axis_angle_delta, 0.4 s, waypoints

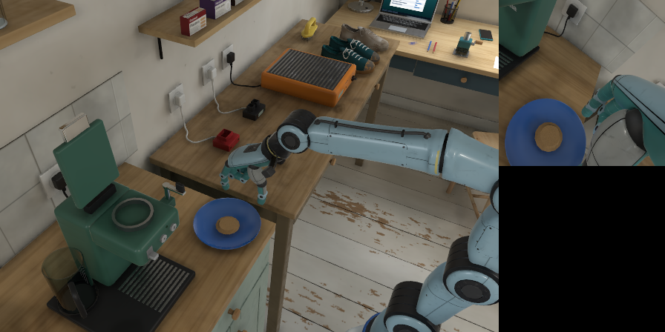R 590 354 148, 0 1 -100, 71 70 1, 57, tips 18 4 148, 18 107 149, 7 52 88, -12 48 79, -26 47 71. Camera -158 582 930, 71 -23 -66, -29 -96 2

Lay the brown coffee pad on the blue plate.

position: -0.4 -1.0 1.3; rotation: -0.87 0.49 0.11 0.4; thumb: 0.0 0.0 0.0; index: 0.0 0.1 0.0; middle: 0.0 -0.1 -0.1; ring: 0.0 0.0 -0.1; little: 0.1 0.0 0.0
